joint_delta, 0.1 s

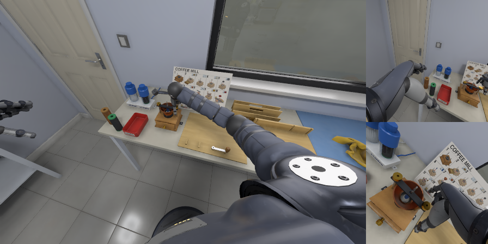R joints 52 27 -48 81 20 -85 60, 671 -225 156, 0 0 -100, 90 -43 0, 69, tips 15 -11 123, 15 104 124, 6 43 75, -10 40 66, -21 39 59. L joints 20 55 9 115 79 -62 39, 542 296 401, 28 -70 -65, -95 -12 -28, 96, tips 15 12 123, 21 -106 124, 4 -106 125, -13 -107 122, -28 -104 102. Torso joints 785. Base. Head -24 49. Camera 123 -32 674, 60 -27 -75, -41 -91 0

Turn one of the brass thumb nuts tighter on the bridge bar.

R496521503512533537441478t500517501i500486501m500500501r500500500l500500500 L500500500501500500501500 B500500500
